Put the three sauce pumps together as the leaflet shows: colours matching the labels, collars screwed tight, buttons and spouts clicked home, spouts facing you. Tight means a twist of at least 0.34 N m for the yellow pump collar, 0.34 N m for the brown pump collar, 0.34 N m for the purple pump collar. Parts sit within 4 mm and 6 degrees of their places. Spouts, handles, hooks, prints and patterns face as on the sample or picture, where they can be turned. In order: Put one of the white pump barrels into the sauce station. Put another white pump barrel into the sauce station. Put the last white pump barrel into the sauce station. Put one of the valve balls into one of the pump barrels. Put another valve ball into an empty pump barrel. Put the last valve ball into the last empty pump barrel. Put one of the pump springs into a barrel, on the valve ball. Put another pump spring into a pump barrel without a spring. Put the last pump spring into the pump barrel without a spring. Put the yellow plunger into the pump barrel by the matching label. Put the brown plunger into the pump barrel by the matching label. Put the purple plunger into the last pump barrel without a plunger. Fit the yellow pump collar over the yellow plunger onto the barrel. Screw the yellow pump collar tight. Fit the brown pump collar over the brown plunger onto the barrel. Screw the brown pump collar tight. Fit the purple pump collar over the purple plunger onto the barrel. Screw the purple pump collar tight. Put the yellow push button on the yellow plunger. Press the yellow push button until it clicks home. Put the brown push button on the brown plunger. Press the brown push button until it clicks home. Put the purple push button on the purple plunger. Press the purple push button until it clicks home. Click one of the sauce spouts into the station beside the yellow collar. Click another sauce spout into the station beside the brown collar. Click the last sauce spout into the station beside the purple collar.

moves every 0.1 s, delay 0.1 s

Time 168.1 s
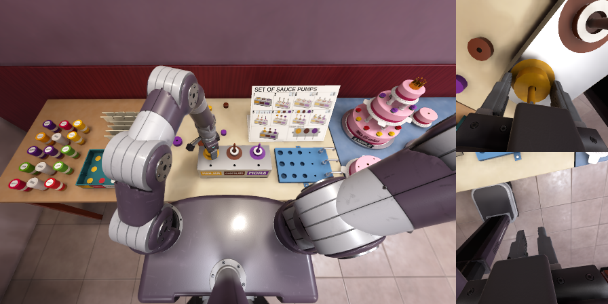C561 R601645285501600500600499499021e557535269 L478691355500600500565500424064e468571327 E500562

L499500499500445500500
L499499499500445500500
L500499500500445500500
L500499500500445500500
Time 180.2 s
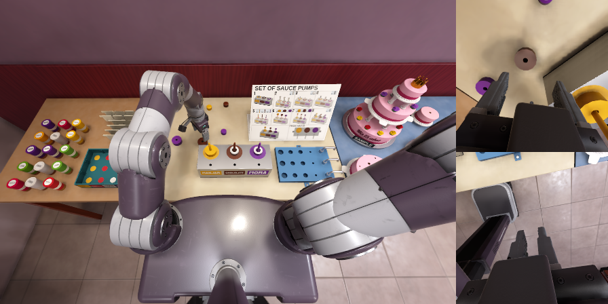C561 R601643285501600500600499499021e555535269 L465692380500600500567500426073e458582337 E500562

L497514504500481500500
L497514503500481500500
L497514502500480500500
L498514502501480501500
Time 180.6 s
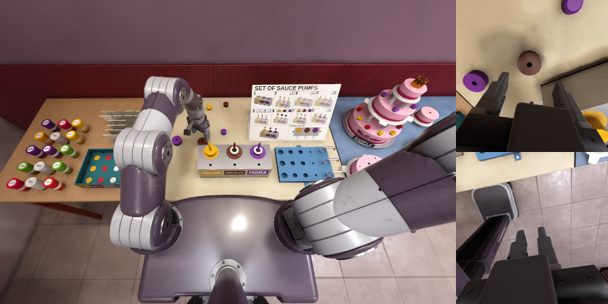C561 R601643284501600500600499499021e555535269 L464698382500600499585499448073e458588339 E500562

L499514501501481501500
L499514500500482500500
L499512500500485499500
L499507500500491500500
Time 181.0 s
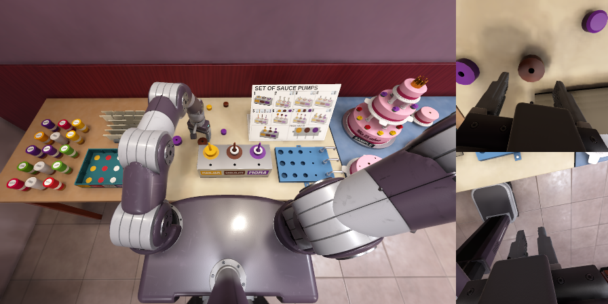C561 R601643284501600500600499499021e555535269 L464704383500600499596500473073e458594340 E500562

hold
hold
hold
hold
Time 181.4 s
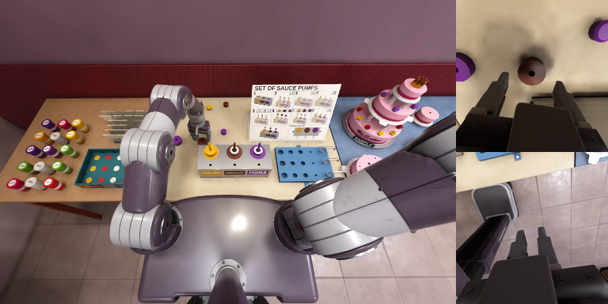C561 R601643284501600500600499499021e555535269 L464706383500600500598500478073e458594340 E500562

L499509500
L499519501
L499524500
L500522500
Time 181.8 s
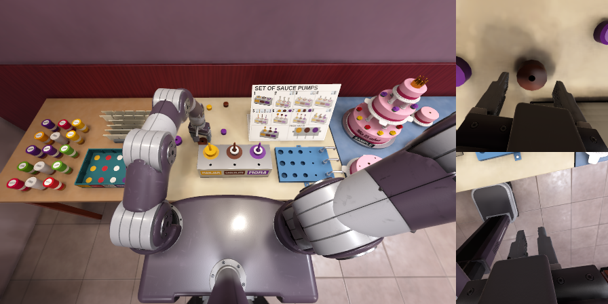C561 R601643285501600500600499499021e555535269 L464712383500600499598500478073e458600341 E500562

L500518499
L500512499
L499506499
hold
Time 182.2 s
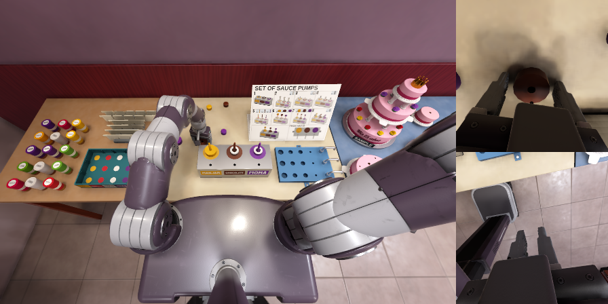C561 R601643284501600500600499499021e555535269 L464718383500600499598500478073e458606342 E500562

hold
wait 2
L500499499501500500476
hold
hold
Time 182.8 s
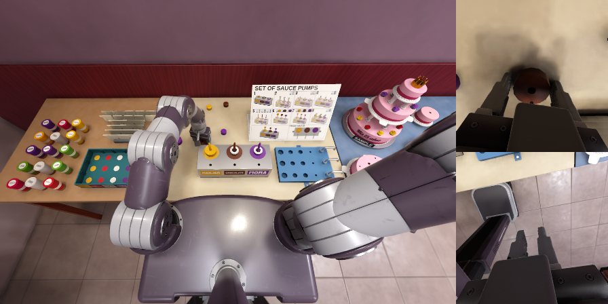C561 R601643284501600500600499499021e555535269 L464718383500600500598500478054e458606342 E500562

hold
L499497500500499500500
L499486500500495500500
L500473499500491499500
L502464498500486499500
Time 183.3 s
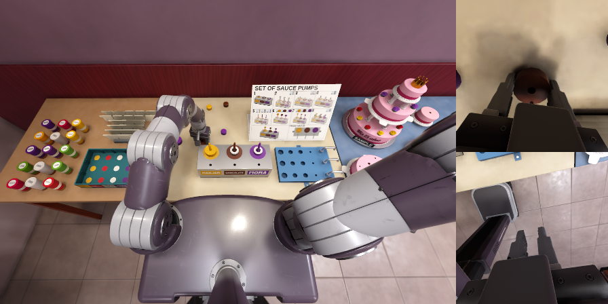C562 R601643284501600500600499499021e555535268 L464715383500600501598500483054e458600341 E500562

L503460496499483500500
L505459495499481500500
L507461494499481500500
L510463493499481500500
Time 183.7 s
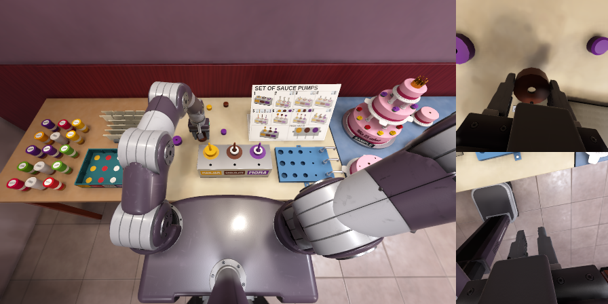C561 R601643284501600500600499499021e555535269 L466698382500600501600500508054e459586338 E500562

L513465490499481500500
L516466488499481500500
L520467486499481500500
L523469483499481500500
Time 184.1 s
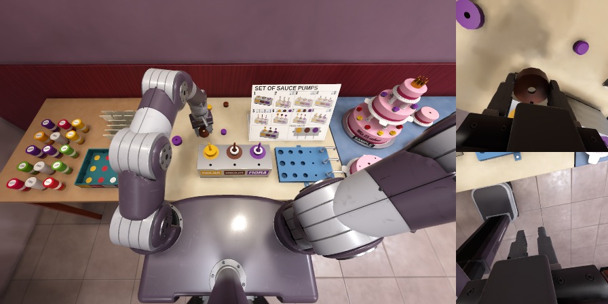C561 R601643284501600500600499499021e555535269 L472684378500600500594500535054e463573332 E500562

L526472481500481500500
L530475479500481500500
L532478477499481500500
L532481477499481499500
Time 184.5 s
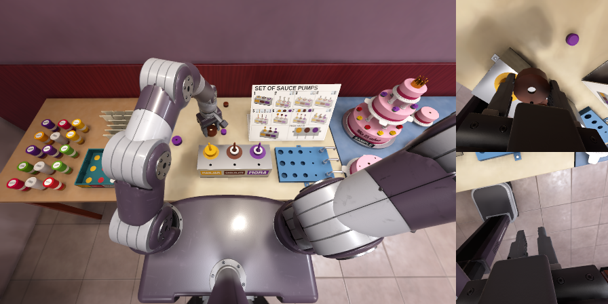C561 R601643285501600500600499499021e555535269 L483673370500600501581500559054e469564324 E500562

L531484478499481499500
L528487480500481500500
L526489481500482500500
L525492482500482499500
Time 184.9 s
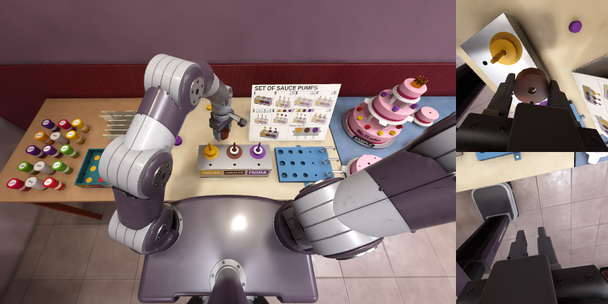C561 R601643285501600500600499499021e555535269 L495667361499600501561500579054e475559318 E500562

L523496483499484499500
L519503486499486500500
L514509490500489500500
L507508494500494499500
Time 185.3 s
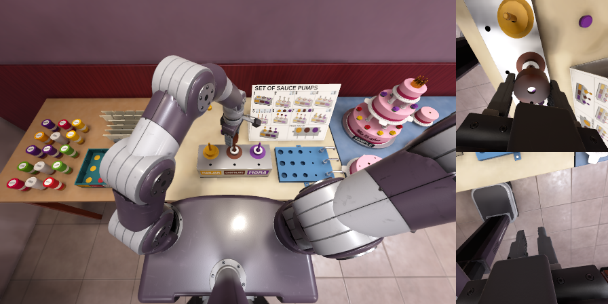C561 R600643285501600500600499499021e555535269 L504666355499600500542500591054e480559315 E500562

L501503498500498499500
hold
L498499499
hold
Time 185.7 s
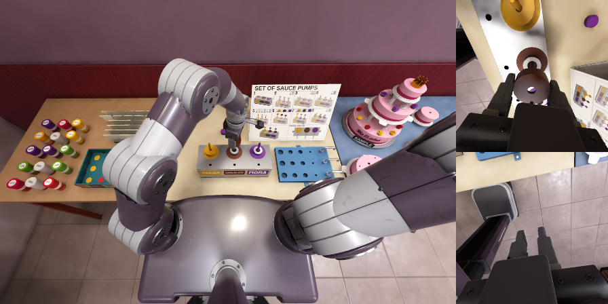C561 R600643285501600500600499499021e555535269 L506668354500600500539500592054e480560315 E500562

hold
L500504499
L500509499
L499511499
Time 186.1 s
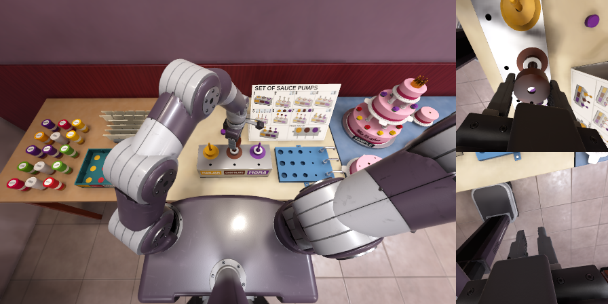C561 R600643285501600500600499499021e555535269 L506670354500600500539500592054e481561316 E500562

L499510500
hold
hold
L499499499
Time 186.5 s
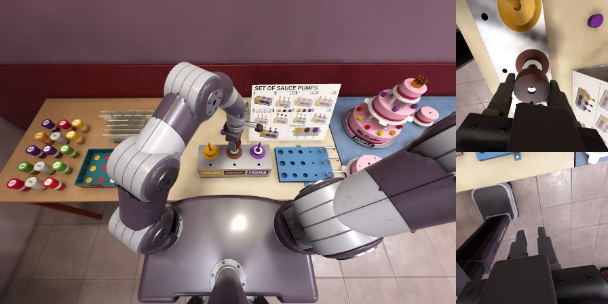C561 R600643285501600500600499499021e555535269 L506673354500600500539500592054e481563317 E500562

hold
hold
hold
L498503500
L498507500
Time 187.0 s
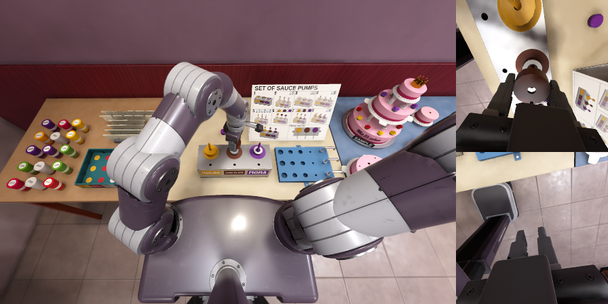C561 R600643285501600500600499499021e555535269 L506673354500600500539500592054e481563317 E500562

L498510499
L498511499
L499507499
L499502499
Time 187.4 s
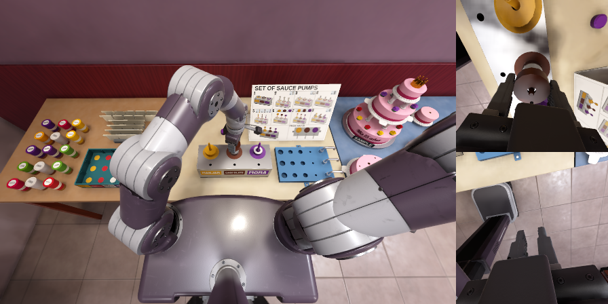C561 R600643285501600500600499499021e555535269 L506678354500600500539500592054e482566319 E500562

hold
hold
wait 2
L500506499
L500514499
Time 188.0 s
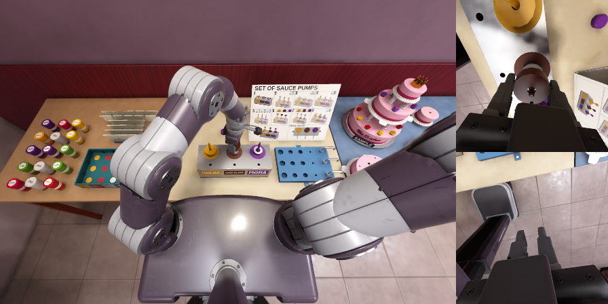C561 R600643285501600500600499499021e555535269 L506678354500600500539500592054e482566319 E500562

L500519498
L499519499
L499515499
L499510500
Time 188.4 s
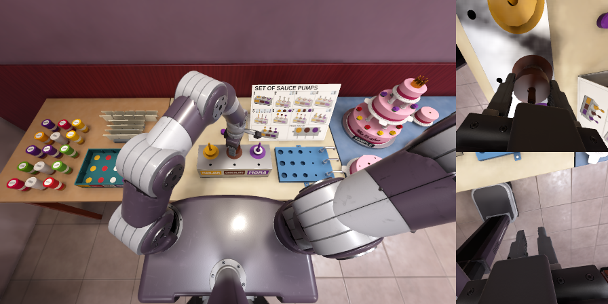C561 R600643285501600500600499499021e555535269 L506686354500600500539500592054e484572321 E500562

hold
L499501499500502500500
L499499499500511500500
L499499499500524500500
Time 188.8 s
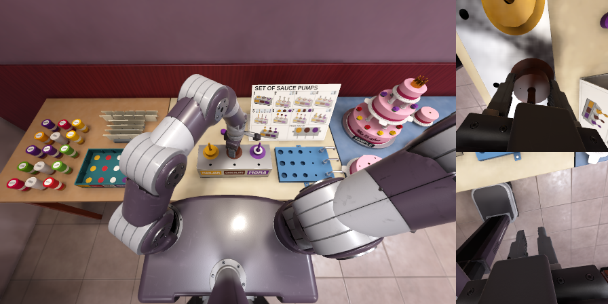C561 R600643285501600500600499499021e555535269 L506688354500600500541500591054e484573322 E500562

L499499499500538500500
L499499499500547500500
L499499499500551500500
L499499499500552500500
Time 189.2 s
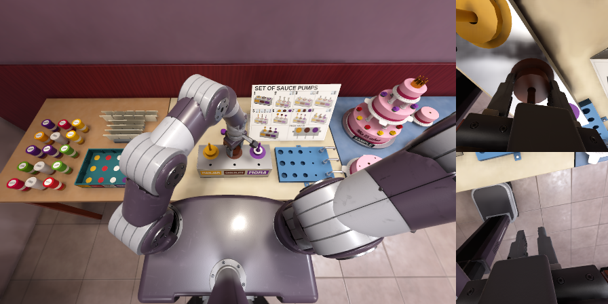C561 R601643285501600500600499499021e555535269 L506688354500600500584500554054e485573322 E500562

L499499499500553500500
L499499499500553499500
L499499499500553499500
L500499499500553499500
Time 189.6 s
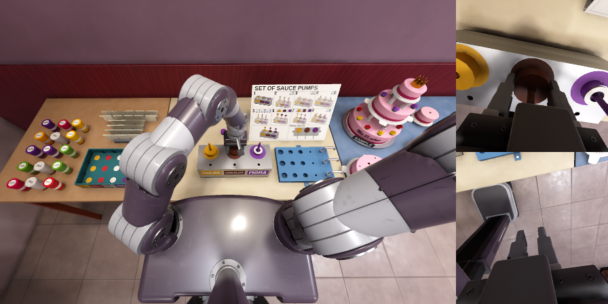C561 R601643285501600500600499499021e555535269 L506688354500600500598500481054e485573322 E500562

L500499499500553499500
L500499499500552499500
L500499499500552499500
L500499499500553499500
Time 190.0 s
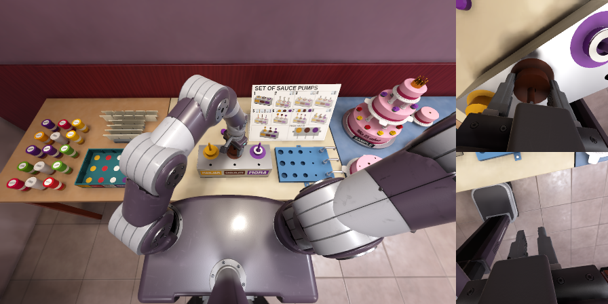C561 R601643285501600500600499499021e555535269 L506688354499600500557501418054e485573322 E500562

L500499499499553499500
L500499499499553499500
L500499499499552499500
L500499499499552500500
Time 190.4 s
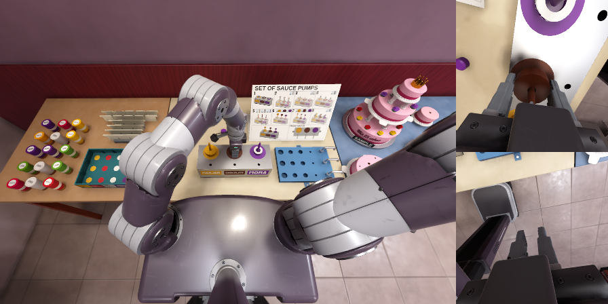C561 R601643285501600500600499499021e555535269 L506688354500600501484501401054e485573322 E500562

L500499498499553500500
L500499498499553500500
L500499498499552500500
L500499498500552500500
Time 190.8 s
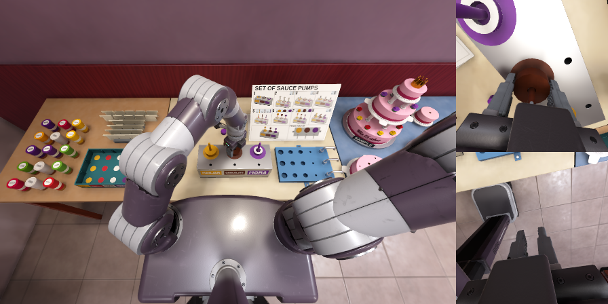C561 R601643284501600500600499499021e555535269 L506688354500600500420500441054e485574321 E500562

L500499498500552500500
L500499498499551500500
L500499498500543500500
L499499498500532500500
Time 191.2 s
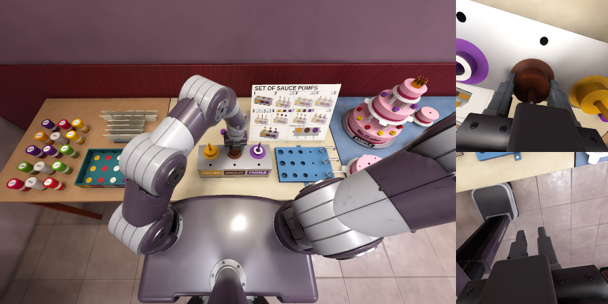C561 R601643284501600500600499499021e555535269 L506688354500600500401500510054e485574322 E500562

L499499498500518500500
hold
L499499498500501500500
hold
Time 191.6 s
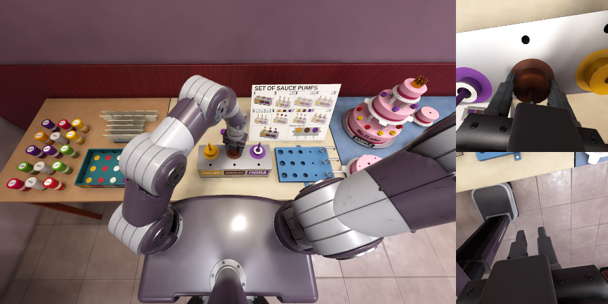C561 R601643284501600500600499499021e555535269 L506688354500600500406500533054e484574322 E500562

L499499498500500500510
hold
hold
hold
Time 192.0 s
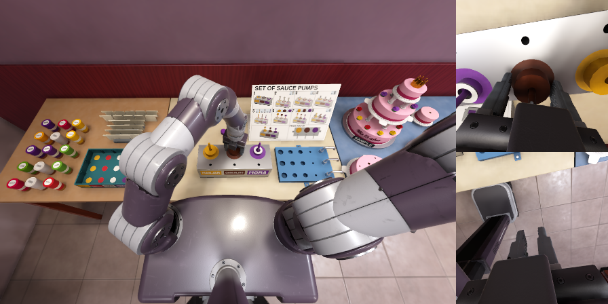C561 R600643285501600500600499499021e555535269 L506688354500600500406500533064e484574322 E500562

L499499499500497500500
L499499500500487500500
L499499500500475500500
L499500499500460500500
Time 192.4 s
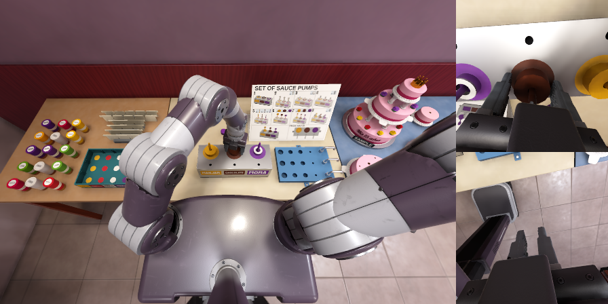C561 R600643285501600500600499499021e555535269 L506688354500600500401500515064e484574322 E500562

L499500499500450500500
L499499499500445500500
L499499499500444500500
L499499499500444500500
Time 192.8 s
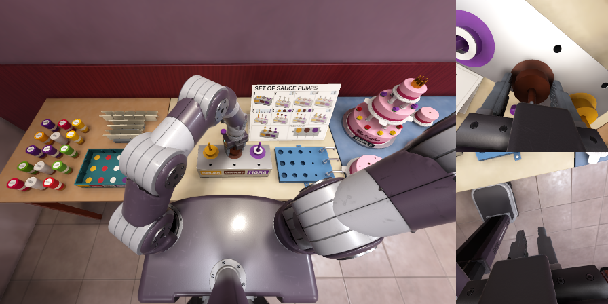C561 R600643285501600500600499499021e555535269 L506688354500600500418500443064e484574322 E500562

L499499499500444500500
L499499500500444500500
L499499499500444500500
L499499499500445500500
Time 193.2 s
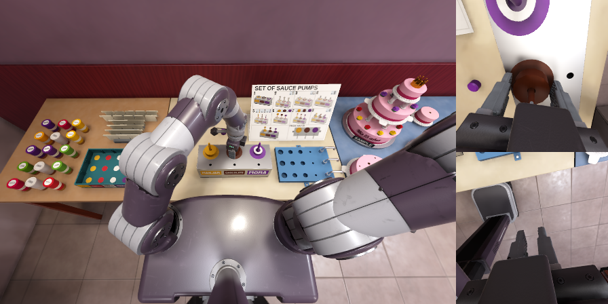C561 R600643285501600500600499499021e555535269 L506688354500600500486500401064e484574322 E500562

L499499499500445500500
L499500499500444500500
L499500499500444500500
L499499499499444500500
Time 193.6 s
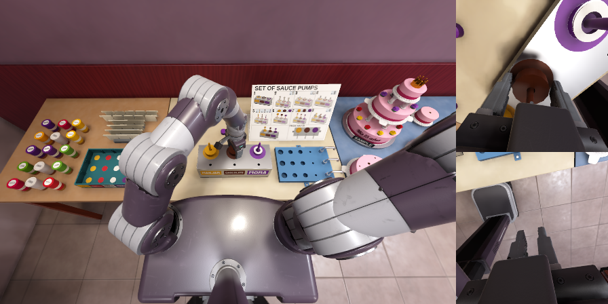C561 R600643285501600500600499499021e555535269 L506689354500600500562500422064e485574322 E500562

L499499500499444500500
L499499500500445500500
L499499499500444500500
L499499499500444500500
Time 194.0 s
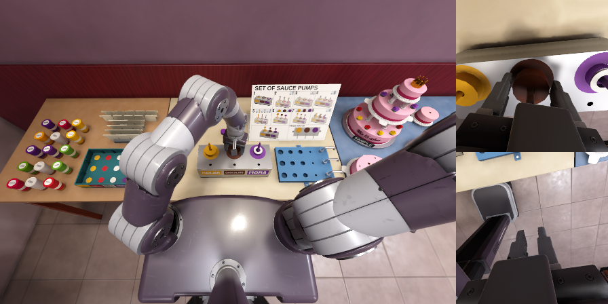C561 R600643285501600500600499499021e555535269 L506688354500600500600500492064e484574322 E500562

L498499499500444500500
L498499499500444500500
L499500499500445500500
L499500499500445500500
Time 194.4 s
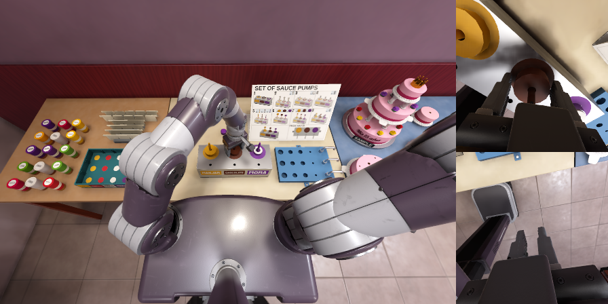C561 R600643285501600500600499499021e555535269 L506688354500600500575500567064e484574322 E500562

L499499499500444500500
L499499499500444500500
L499499499500444500500
L499499499500444500500
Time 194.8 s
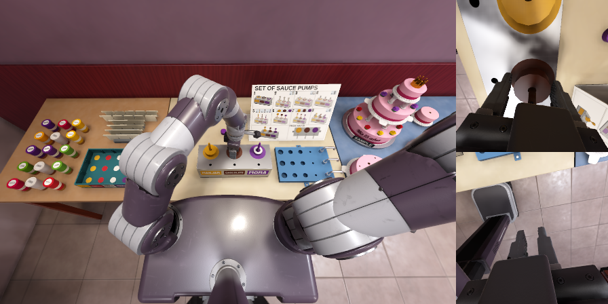C561 R600643285501600500600499499021e555535269 L506688354500600500503500600064e484574322 E500562

L499499500500446500500
L499499500500454500500
L499499499500466500500
L499499499500481500500
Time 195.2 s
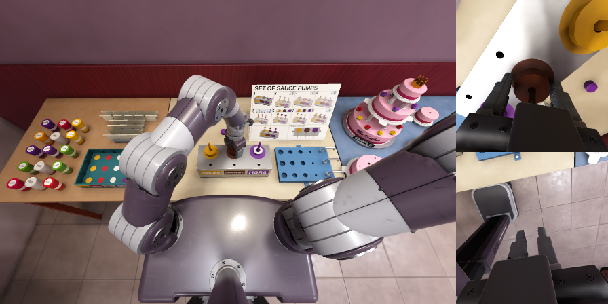C561 R600643285501600500600499499021e555535269 L506688354500600500440500580064e484573322 E500562

L498499499
hold
hold
hold
L499499500500500500486
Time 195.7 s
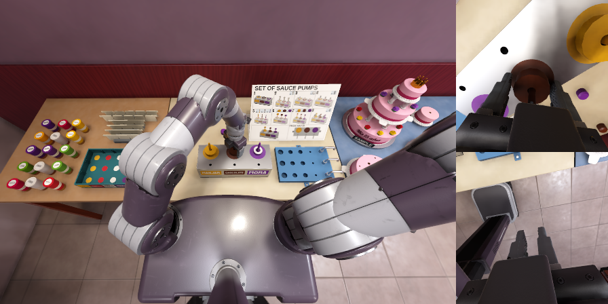C561 R600643285501600500600499499021e555535269 L506688354500600500436500577064e484573322 E500562

hold
L499499499
hold
L499499499500507500500
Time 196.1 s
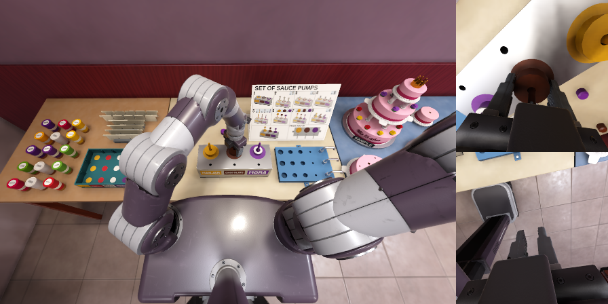C561 R600643285501600500600499499021e555535269 L506688354500600500436500577054e484573322 E500562

L499499499500519500496
L499499499500533500500
L499499499500545500500
L499499499500553500500
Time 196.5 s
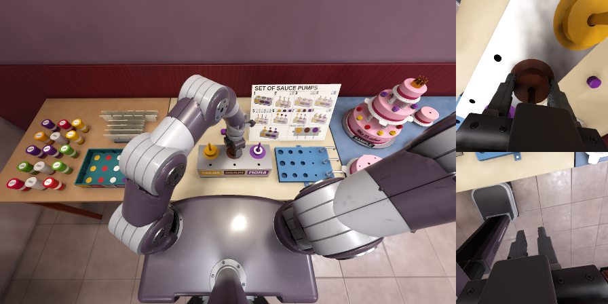C561 R601643285501600500600499499021e555535269 L506688354500600500474500597054e484573322 E500562

L499499499500556500500
L499499499500556499500
L499499499500555499500
L499499499500556499500
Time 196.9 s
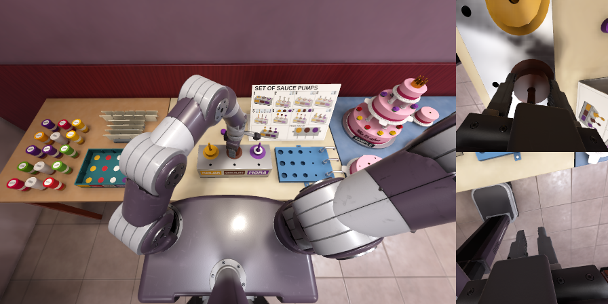C561 R600643285501600500600499499021e555535269 L506688354500600500553500585054e484574322 E500562

L499499499500556500500
L499499499500556500500
L499499499500556499500
L499499499500556499500
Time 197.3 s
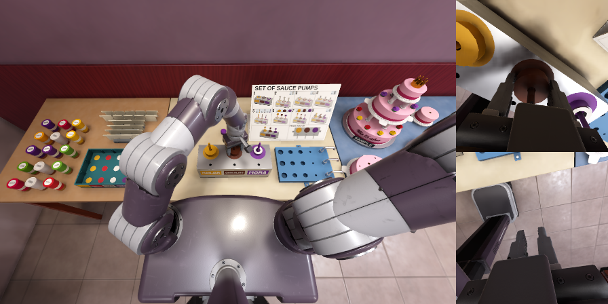C561 R600643285501600500600499499021e555535269 L506688354500600500598500520054e484574322 E500562

L499499499500556499500
L499499499500556499500
L499499499500556499500
L499499499500556499500
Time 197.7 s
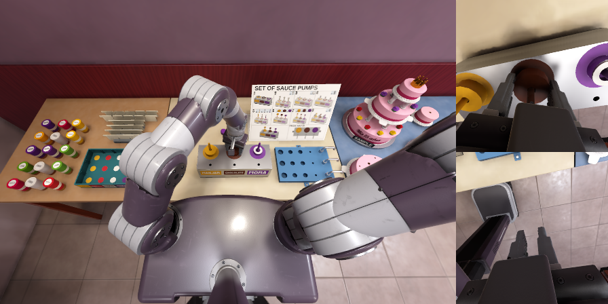C561 R600643285501600500600499499021e555535269 L506689354499600500582501442054e484574322 E500562

L499499499500556499500
L499499499500555499500
L499499499499556499500
L499499499499556499500
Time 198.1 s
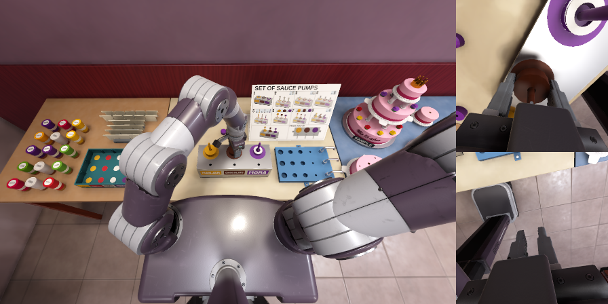C561 R600643285501600500600499499021e555535269 L506689354500600501514501401054e484574322 E500562

L499499499499556499500
L499499499499555500500
L499499499500556500500
L499499499500556500500
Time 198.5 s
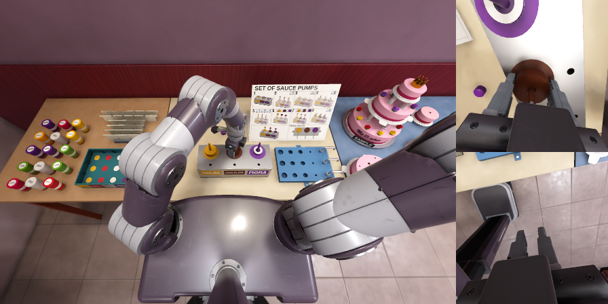C561 R601643285501600500600499499021e555535269 L506689354500600500438500422054e484574322 E500562

L499499499500556500500
L499499499500556500500
L499499499500556500500
L499499499500551500500
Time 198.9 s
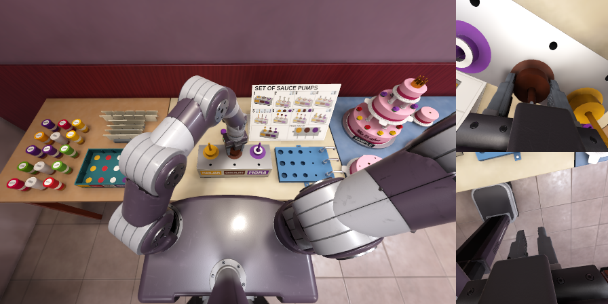C561 R601643285501600500600499499021e555535269 L506689354500600500400500492054e484574322 E500562

L499499499500541500500
L499499499500527500500
L499499499500512500500
hold
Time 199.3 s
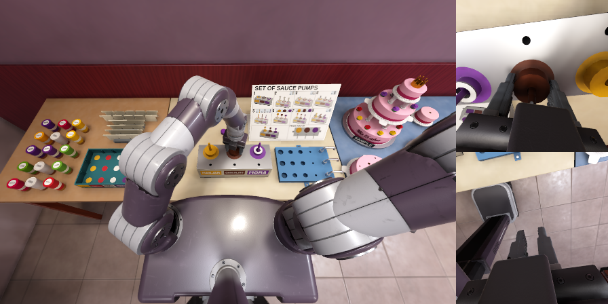C561 R601643285501600500600499499021e555535269 L506689354500600500406500533054e484574322 E500562

hold
L499499499500500500500
hold
L499499499500500500510
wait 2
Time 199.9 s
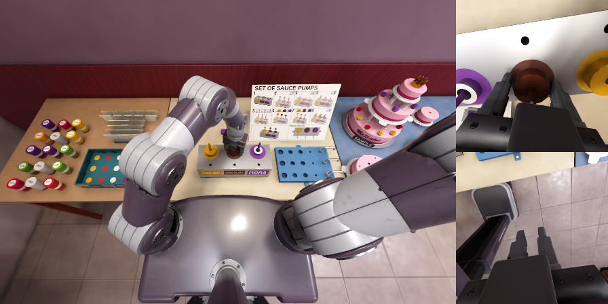C561 R600643285501600500600499499021e555535269 L506689354500600500406500533064e484574322 E500562

hold
L499500499500493500500
L499500499500482500500
L499499499500468500500
L499499499500454500500
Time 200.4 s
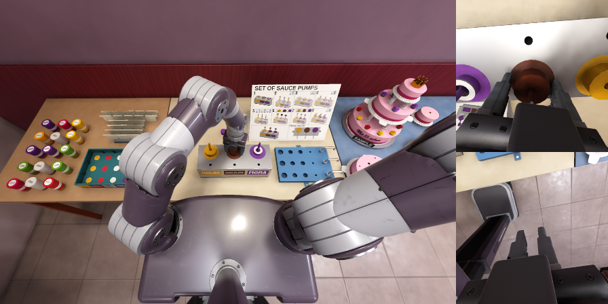C561 R600643285501600500600499499021e555535269 L506689354500600500401500516064e484574322 E500562

L499499500500446500500
L498499500500445500500
L498499499500445500500
L499499499500444500500
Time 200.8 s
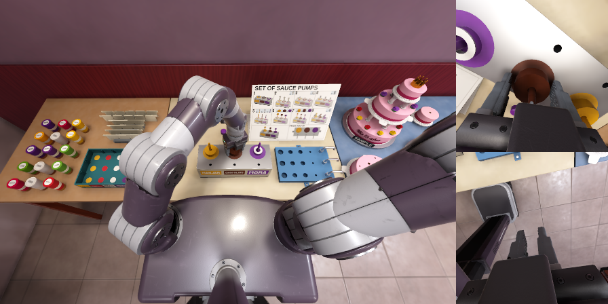C561 R600643285501600500600499499021e555535269 L506689354500600500418500443064e484574322 E500562

L499499499500444500500
L499499499500444501500
L499500499500444501500
L499500499500444500500
